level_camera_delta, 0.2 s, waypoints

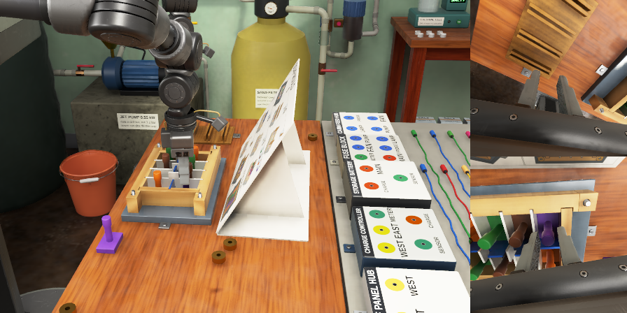R -122 544 977, -1 100 0, 8 0 -100, 27. L -156 503 1340, 0 100 0, 19 0 -98, 27. Base. Camera 624, -1 45 89, 100 2 0

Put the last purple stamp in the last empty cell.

R489477492500500500507 L500500500 B500500500
